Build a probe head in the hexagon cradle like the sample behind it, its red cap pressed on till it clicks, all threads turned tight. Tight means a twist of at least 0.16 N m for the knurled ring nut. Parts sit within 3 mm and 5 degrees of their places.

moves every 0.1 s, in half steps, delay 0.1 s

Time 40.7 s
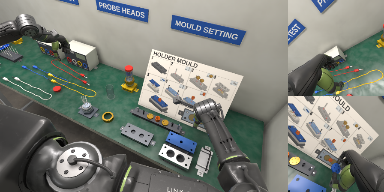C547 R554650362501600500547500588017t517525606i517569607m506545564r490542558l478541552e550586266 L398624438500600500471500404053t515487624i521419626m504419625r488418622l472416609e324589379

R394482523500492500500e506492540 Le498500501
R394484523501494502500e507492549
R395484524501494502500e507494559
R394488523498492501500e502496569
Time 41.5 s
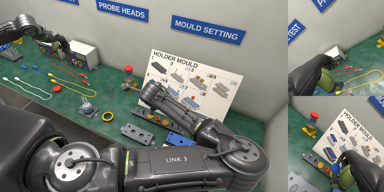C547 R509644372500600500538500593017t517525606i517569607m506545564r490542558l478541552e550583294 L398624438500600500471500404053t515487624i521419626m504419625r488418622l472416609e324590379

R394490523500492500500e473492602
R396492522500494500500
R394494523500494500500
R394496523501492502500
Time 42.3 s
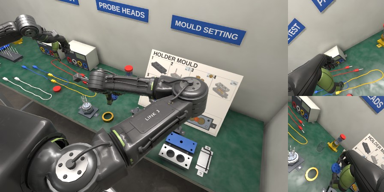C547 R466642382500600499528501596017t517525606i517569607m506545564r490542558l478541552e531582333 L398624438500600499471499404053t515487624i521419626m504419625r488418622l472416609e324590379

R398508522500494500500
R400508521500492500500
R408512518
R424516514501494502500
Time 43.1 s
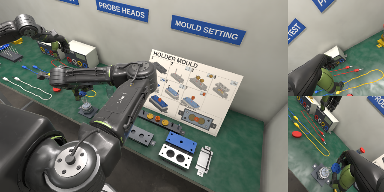C547 R430648390500600499521501598017t517525606i517569607m506545564r490542558l478541552e501587354 L398624438500600500471500404053t515487624i521419626m504419625r488418622l472416609e324589379

hold
hold
hold
R500500497
R502504496
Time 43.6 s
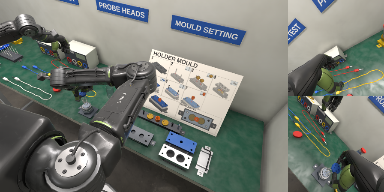C547 R430648390500600499520501598017t517525606i517569607m506545564r490542558l478541552e501587354 L398624438500600500471500404053t515487624i521419626m504419625r488418622l472416609e324589379

R502508496499500498500
R502508496
R500508497500498500500
R502508499
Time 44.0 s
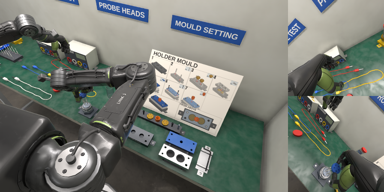C547 R430650390501600499520501598017t517525606i517569607m506545564r490542558l478541552e500589354 L398624438500600500471500404053t515487624i521419626m504419625r488418622l472416609e324589379

R502506499
R500504497
R500504497
R502506496500502500500
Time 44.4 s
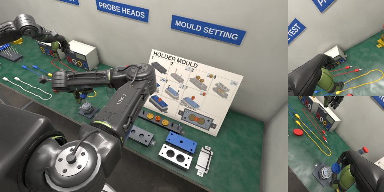C547 R430652390500600499519501598017t517525606i517569607m506545564r490542558l478541552e500589354 L398624438500600500471500404053t515487624i521419626m504419625r488418622l472416609e324589379

R502510496500504500500
R500510497500504500500
R502510499500504500500
R502508499500504500500t499503499i501496499r500501499
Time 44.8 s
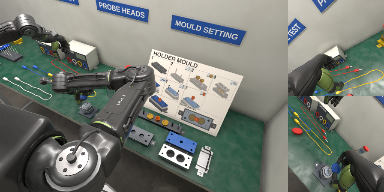C547 R430654390500600499522501598017t517525606i517569607m506545564r490542558l478541552e500591354 L398624438500600500471500404053t515487624i521419626m504419625r488418622l472416609e324589379

R500508497500504500500
R500508497
R500506497
R500506497
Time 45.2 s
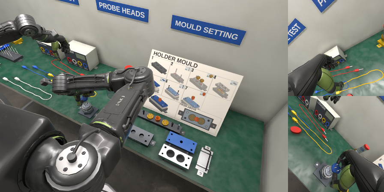C547 R430657390500600498524501597017t516525606i517569607m506545564r490542557l478541552e499593354 L398624438500600500471500404053t515487624i521419626m504419625r488418622l472416609e324589379

R503504498
R503502498
R500498497
hold
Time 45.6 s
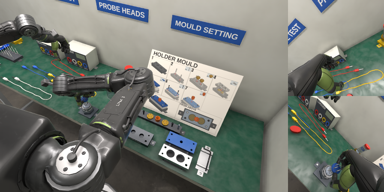C547 R430657390500600499524501597017t516525606i518569607m506545564r490542557l478541552e499593354 L398624438500600500471500404053t515487624i521419626m504419625r488418622l472416609e324589379

hold
hold
hold
hold
R503496498t500502500i500498500
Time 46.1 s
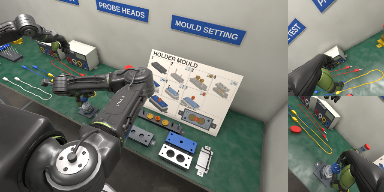C547 R430657390500600498524501597017t516525606i518569607m506545564r490542557l478541552e499593354 L398624438500600500471500404053t515487624i521419626m504419625r488418622l472416609e324589379

R503492498t500499500i500499500
R500484497t500498500i500502500
R500476497t500496500i500504500
R500466497t499494500i499507500m500499502r500500502l500500502
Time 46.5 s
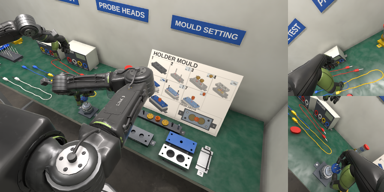C547 R430654390500600498524501597021t516522606i517571608m506545564r490542557l478541552e499592354 L398624438500600500471500404053t515487624i521419626m504419625r488418622l472416609e324589379

R500458497t500495500m500499506l500500503
R502456499i499503500m500500506r500498506l500499503
R502462499m500500506l500500503
R500476497m500500505r500500503l500500502
